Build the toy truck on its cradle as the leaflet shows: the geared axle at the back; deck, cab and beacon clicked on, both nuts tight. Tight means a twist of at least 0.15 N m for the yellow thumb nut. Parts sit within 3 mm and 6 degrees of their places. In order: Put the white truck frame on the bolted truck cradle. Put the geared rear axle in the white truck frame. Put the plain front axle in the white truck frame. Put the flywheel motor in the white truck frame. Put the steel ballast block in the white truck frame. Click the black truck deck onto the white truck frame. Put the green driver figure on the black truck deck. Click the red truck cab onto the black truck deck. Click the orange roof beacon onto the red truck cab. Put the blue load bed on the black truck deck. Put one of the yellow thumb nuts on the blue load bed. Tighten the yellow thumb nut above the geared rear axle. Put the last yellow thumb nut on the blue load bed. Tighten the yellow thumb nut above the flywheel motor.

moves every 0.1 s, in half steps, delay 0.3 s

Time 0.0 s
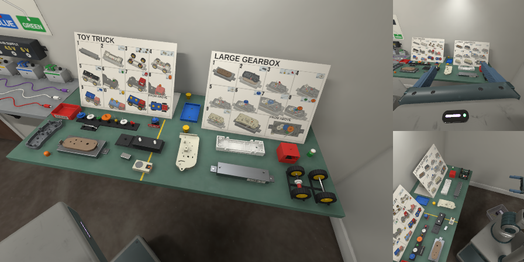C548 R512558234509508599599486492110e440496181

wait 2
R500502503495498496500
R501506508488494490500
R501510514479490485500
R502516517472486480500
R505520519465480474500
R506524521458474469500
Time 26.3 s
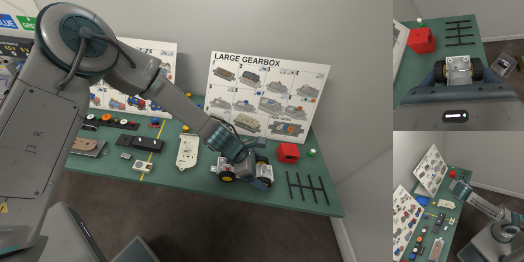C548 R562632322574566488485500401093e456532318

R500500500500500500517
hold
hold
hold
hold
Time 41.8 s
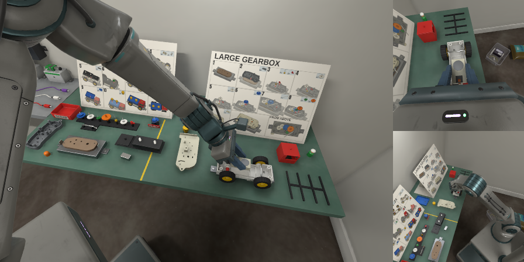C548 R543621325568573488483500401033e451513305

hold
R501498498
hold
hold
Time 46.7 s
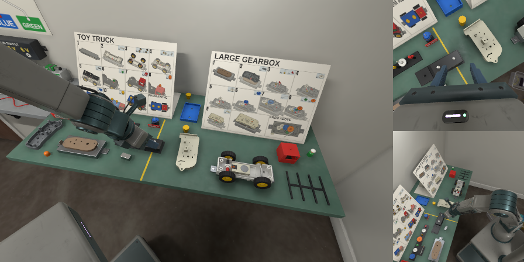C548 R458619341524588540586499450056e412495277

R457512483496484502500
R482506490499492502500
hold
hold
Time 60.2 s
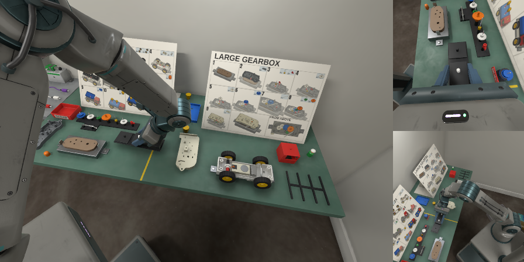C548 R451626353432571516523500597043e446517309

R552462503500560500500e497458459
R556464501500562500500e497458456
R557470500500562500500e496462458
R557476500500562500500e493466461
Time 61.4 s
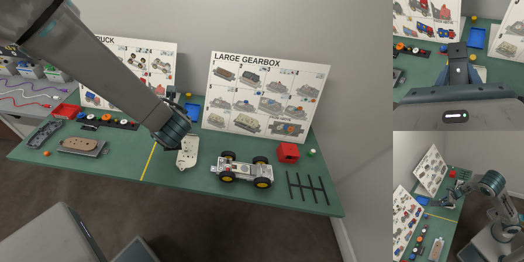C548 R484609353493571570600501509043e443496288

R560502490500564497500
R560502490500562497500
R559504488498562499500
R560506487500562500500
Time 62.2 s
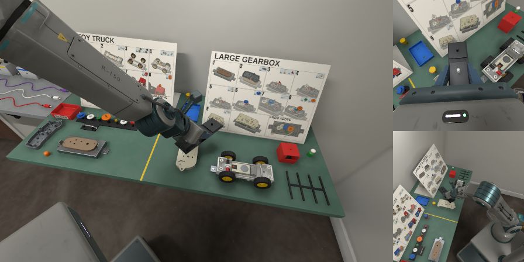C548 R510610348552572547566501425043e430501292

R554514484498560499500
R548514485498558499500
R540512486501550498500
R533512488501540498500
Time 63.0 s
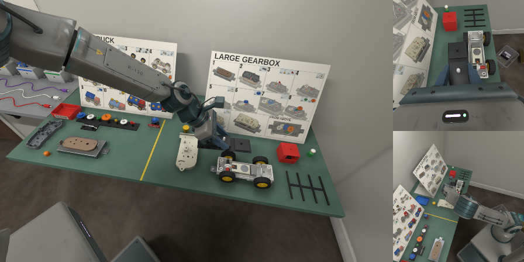C548 R530616342570572493490500400043e425523312

hold
hold
R509498489
R520498478
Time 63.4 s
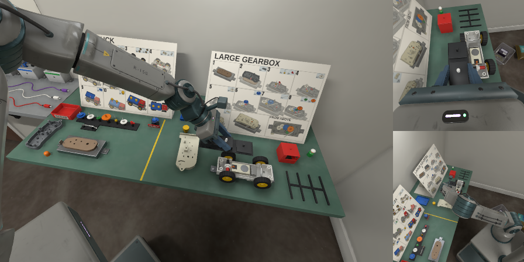C548 R532617342569572489485500401043e427525314

R532500464
R537502458
R539500455
R539500455
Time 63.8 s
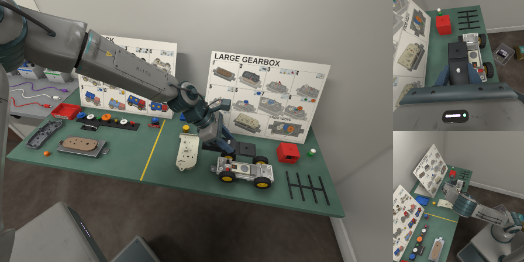C548 R536617337569572490485500401043e429524313

R538502456
R534506461
R520516475
R508524491
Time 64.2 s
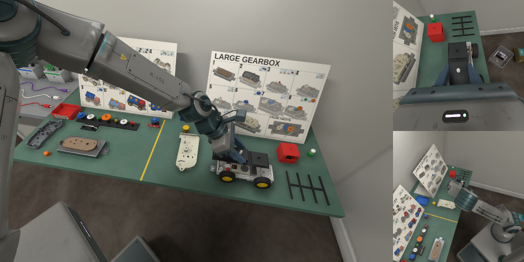C548 R544617328569572490485500401043e437521313

R501524498
R501518498
R500512500
R499510502
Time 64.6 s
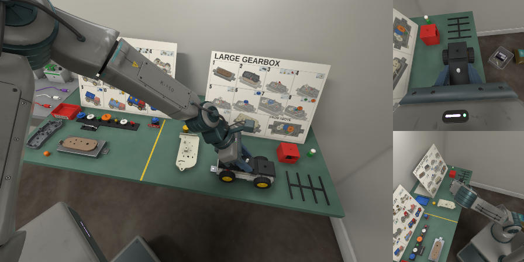C548 R547621325569572490485500401043e440524314

R500510500
R500510500
hold
hold
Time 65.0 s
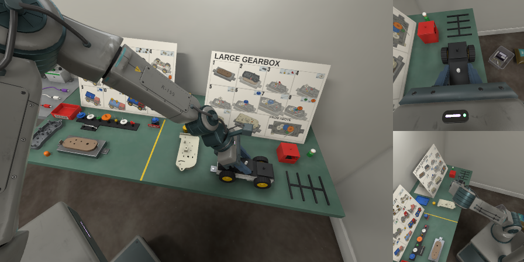C548 R547624325569572490485500401043e441525315

hold
R500506500
R500510500
R500514500
R500518500
R500520500
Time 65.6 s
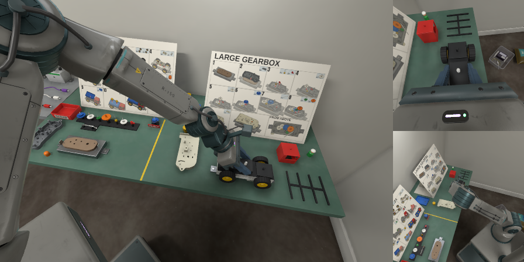C548 R547624325569572490485500401043e440526316

R500520500
R500522500500500503500
hold
hold
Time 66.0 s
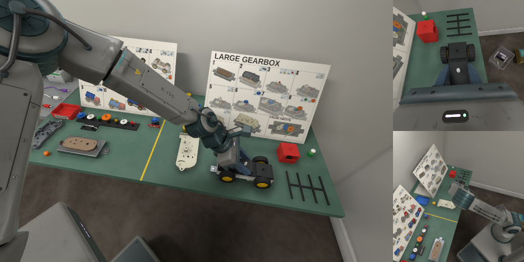C548 R547625324570571490485500401043e440527316

R500520500
R500512500
R500504500
R500498500
R500492500
R500490500
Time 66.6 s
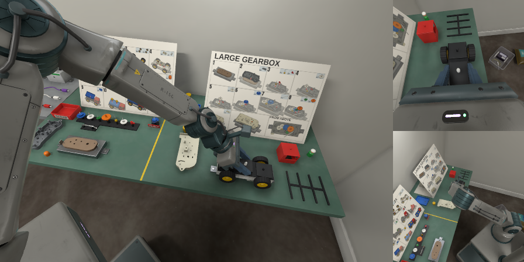C548 R547625324570571490485500401043e440527316

hold
hold
hold
hold
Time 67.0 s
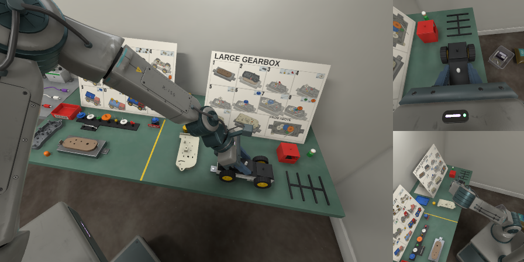C548 R547624324569572490485500401043e441525315

R500504500
R500508500
R500506500
R500502500500500500513
hold
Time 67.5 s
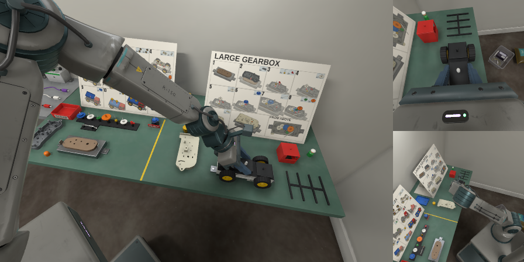C548 R547624324569572490485500401043e441525315

hold
hold
hold
hold
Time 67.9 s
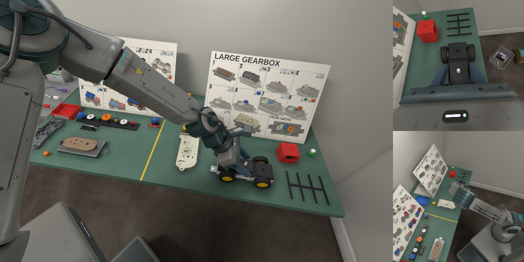C548 R547624325569572490485500401056e441526315

R498484499e494492495
R501464498e493478487
R513444503501494496500e495470481
R532434508500484490500e498472480
R558448514500470482500
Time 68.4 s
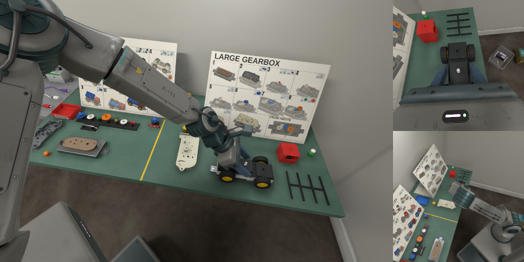C548 R547623324569572490485500401056e440525315

R580464522500460474495
R599480527500450474500
R610486533501442480491
R614494534502438491500
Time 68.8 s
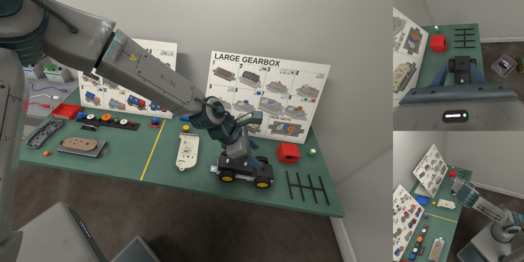C548 R554611326575566499497501400056e441520312

R613502535501434498495
R609510534499434502500e673498424
R606520535495436506500e664526425
R601532531491438511500e652556433
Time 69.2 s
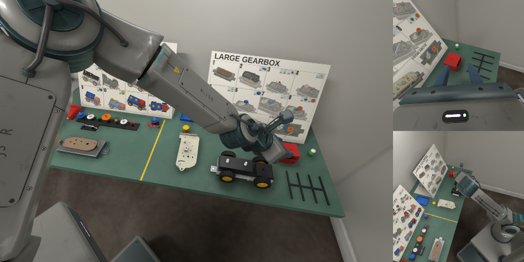C548 R579608334575556534542499409040e471520306

R593546522486442514500e634590449
R577554513483452515500
R558552511484464513500
R539538506487476510500
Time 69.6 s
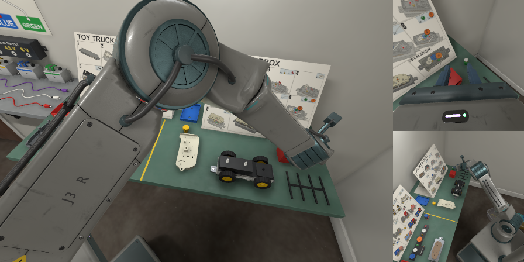C548 R602613341550562561578499437040e502531293

R523526503491484505500
R510514503496492502500
hold
R500500500
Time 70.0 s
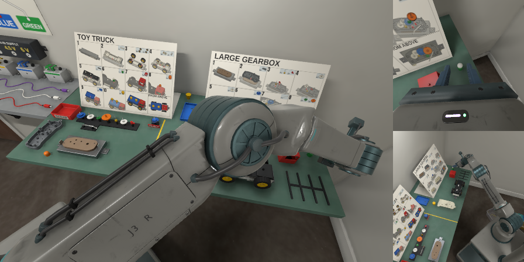C548 R613622343529572563591500458040e516550289

hold
R500502500
R502514507
R503528513502500501500
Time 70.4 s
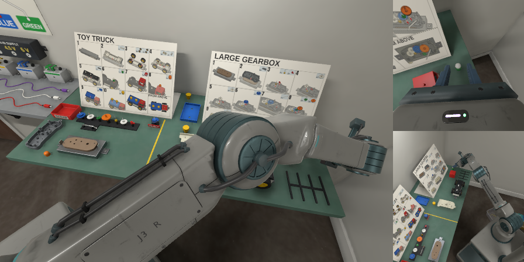C548 R614623343528573563592500460040e516551288

R503538515
R506540515
R504536514
R504530511
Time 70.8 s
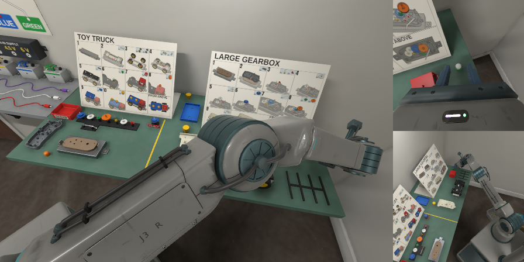C548 R614626345527573563592500460040e517554288

R504520508
R502514504
R500506503
hold
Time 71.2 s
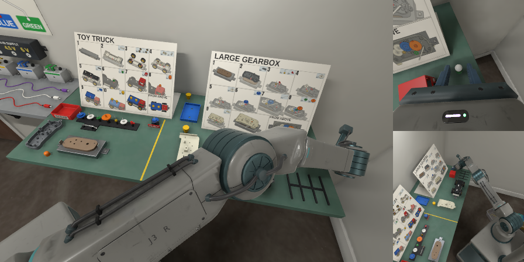C548 R615635348527573563592501460040e519563288

hold
R500500500500500500460
hold
hold
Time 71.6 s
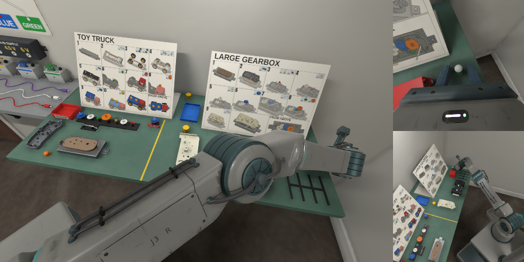C548 R615636348527572563592500460040e519564288

hold
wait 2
R500486500
R497468497
R484446492
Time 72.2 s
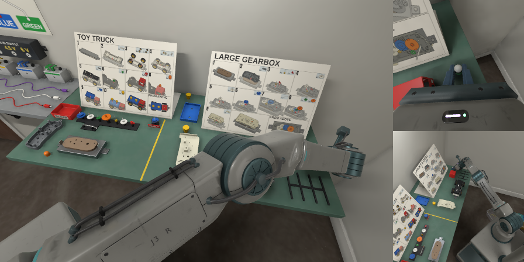C548 R615636348527572563592501460017e519564288

R467432486
R441428478
R419434470
R404450463
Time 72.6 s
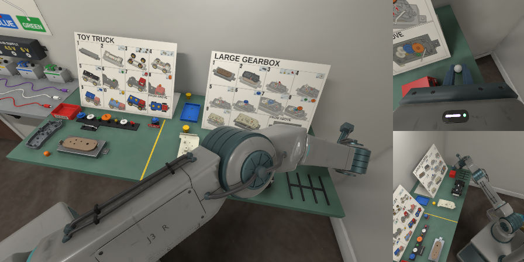C548 R613628347528572563592500460017e515552290

R395470458
R390488457
R389498459
R389506459
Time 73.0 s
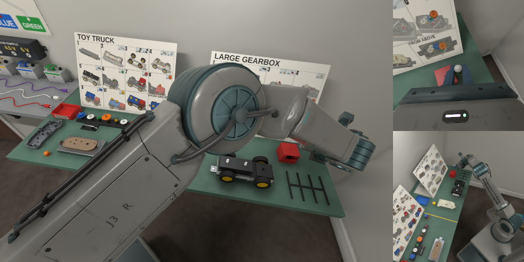C548 R598616342528572563591500460017e505533292

R392512459
R404514463
R420514468e463470495
R442512479
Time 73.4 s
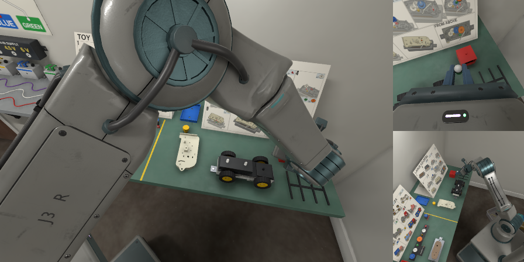C548 R572615331528572563592500460017e489512288

R463508488
R484504492
R495502496
hold
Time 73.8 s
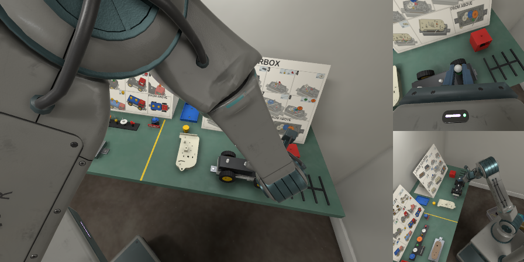C548 R557617326528572563592500460017e483507287

hold
R514500499
R524502496
R524506496
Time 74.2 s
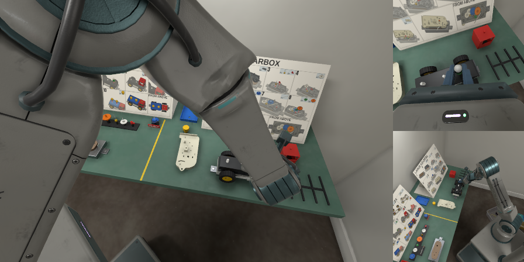C548 R555618325527573563592500460017e483507286

R518508497
R510508498
R504510501
R502512501
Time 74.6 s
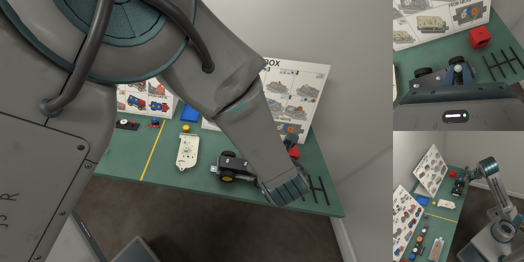C548 R560619324527573563592500460017e485509287

R500514500
R500512497
R498512499
R500510500
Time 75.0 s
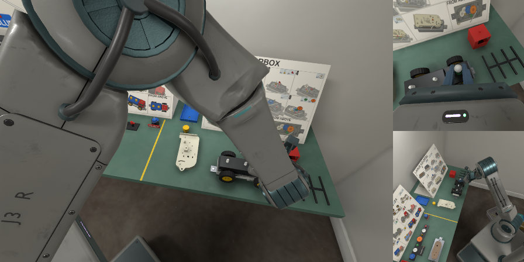C548 R561621324527573563592500460017e487511288

R500510500
hold
hold
R500502500
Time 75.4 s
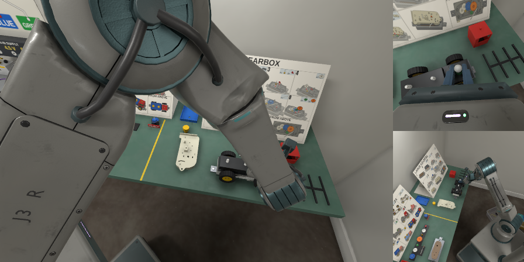C548 R561623324528572563592500460017e488513289

R500500500500500500513
hold
hold
hold
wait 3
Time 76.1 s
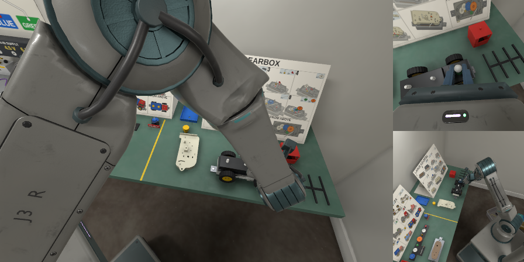C548 R561623324528572563592500460029e488513289

hold
R500484500
R500464500
R503440500
R512430507500496500500
R544442525503486500500
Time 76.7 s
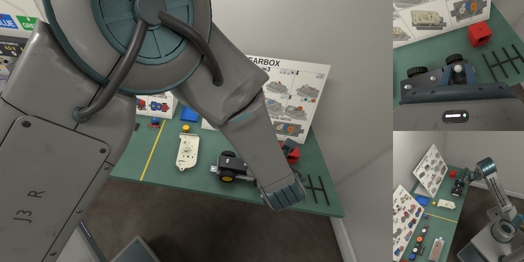C548 R561621324528572563592500460030e487510287

R577466545506478499525
R598494557507474498500
R597512558508472496533
R580536547507476498500
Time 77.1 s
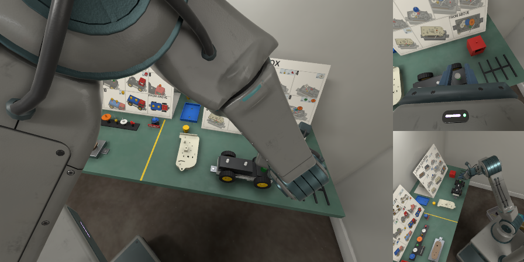C548 R567608328524571566594500466032e489510284

R562554535507482498500
R539550524504490498500
R524534515504494498500
R509516508
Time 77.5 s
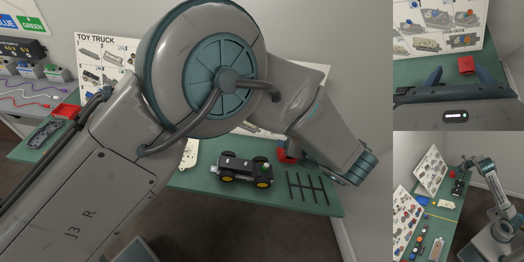C548 R586613339511568572599500484081e506529287

hold
hold
hold
R499514507
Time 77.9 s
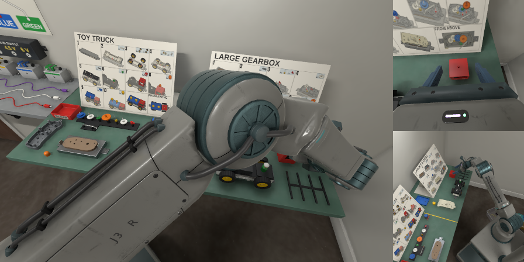C548 R590619342509566574599500488081e510535287

R500528513
R500538518
R502540520
R502536517
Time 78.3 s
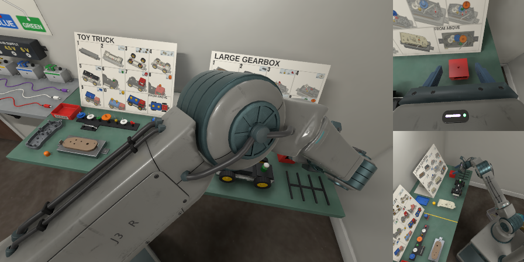C548 R590620342509566574599500488081e510535287

R500528513
R501520508
R501512506
R500506503
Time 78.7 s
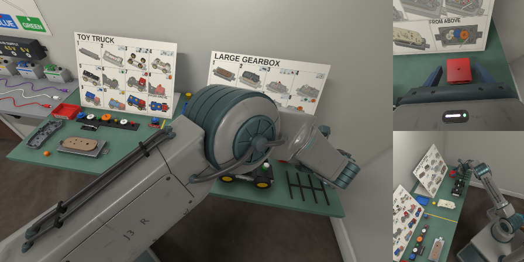C548 R590629346509566574599500488081e512543289

R500502500
R500500500500498500460
R501500498500498500460
R501500498500500500460
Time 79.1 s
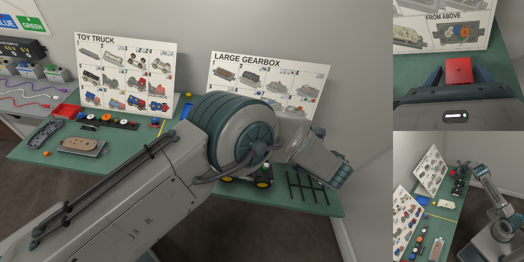C548 R590631348509566574599500488081e513544289

R500500500500500500490
R499500502500500500490
R500500500500500500490
hold
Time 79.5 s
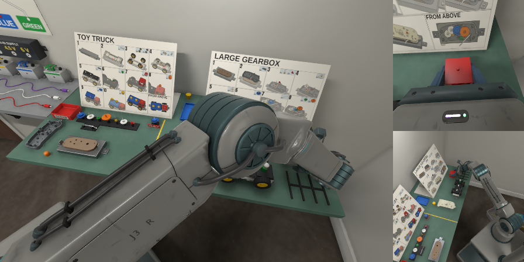C548 R590632347508566574599500489056e513544289

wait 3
R500484500
R497464497
R488440493e477456502
R477422484
R460410473500502500500
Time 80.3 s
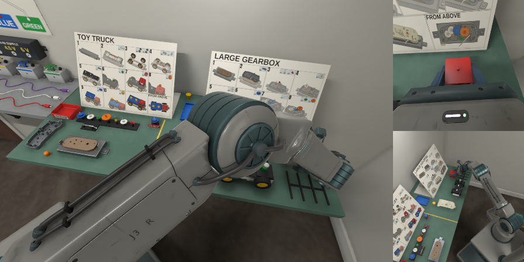C548 R590631347508566574599500489056e513544289

R443410459
R426428448499502502500
R413454439
R405480433499502502500
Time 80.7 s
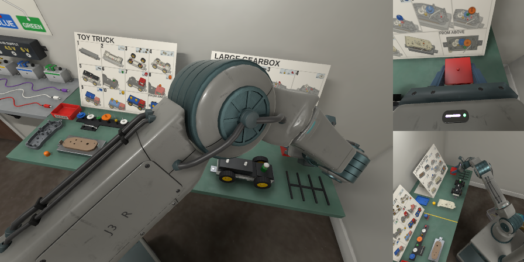C548 R584613343510566574599499488056e503524287

R403498429
R410508437
R423512445499500502500e467466481
R446512461499502502500
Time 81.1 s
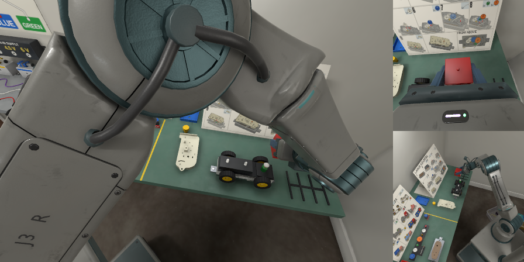C548 R565604329511566574599499486056e490507280

R465510477
R484506487500500500500
hold
hold
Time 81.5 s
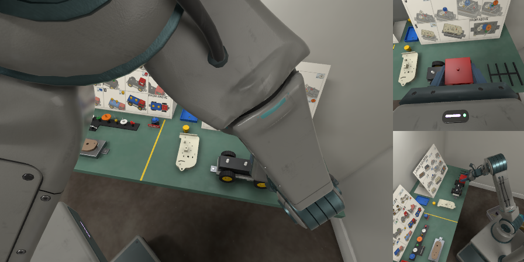C548 R552606320511567574599500485056e485502277

hold
R511500509
R525500517
R538502526
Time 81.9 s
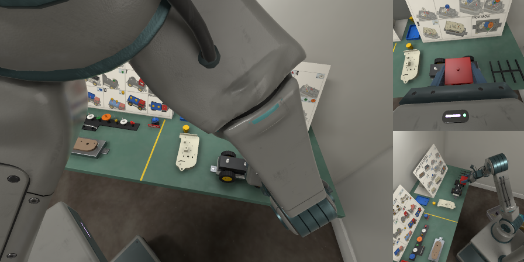C548 R550606318511567574599500485056e485501276

R546502529502500501500
R540508527
R529516518501498498500
R515522510
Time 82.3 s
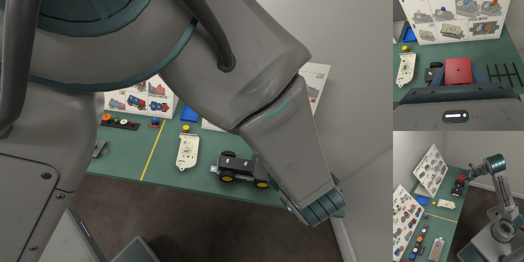C548 R557607323511567574599500485056e488505279

R506528502
R500532500
R498532499
R500528500
